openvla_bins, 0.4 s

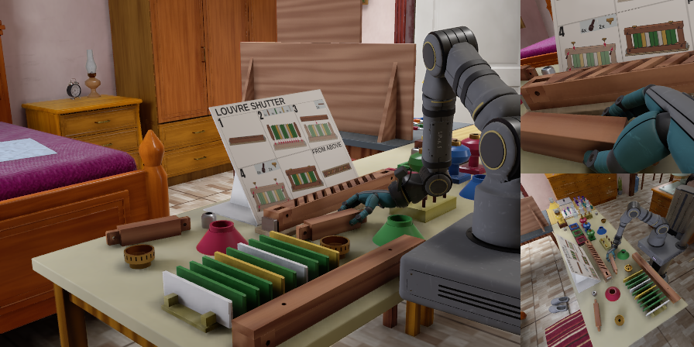R 203 105 1379, -70 66 -27, -50 -20 84, 27, tips 13 21 104, 20 60 105, 6 61 105. Base. Camera 479, -3 -97 -25

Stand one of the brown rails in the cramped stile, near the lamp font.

139 78 143 152 129 98 39 128 128 128 128 128 128 128 128 128 128 128 128
